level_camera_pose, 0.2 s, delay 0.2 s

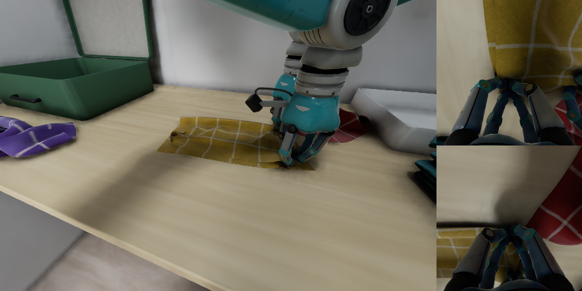R 164 196 349, 0 100 0, 54 0 -84, 10, tips 0 -7 123, 9 0 124, 0 16 123, -7 0 122. L 150 195 232, 6 100 1, -55 3 84, 0, tips 0 9 124, 14 0 123, 0 -4 126, -8 0 124. Base. Head 2 36. Camera 1011, 0 59 81, 100 0 0
R541549337500600500554500416010t500500500i500500500m500500500r500500500 L538549308506600501445503584000t500500500i500500500m500500500r500500500 B500500500 E500500

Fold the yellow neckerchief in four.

R541550337500600500554500416000t500528478i462500465m500461468r534500468 L537550308506600500445503584000t500470476i464500469m500536459r541500462
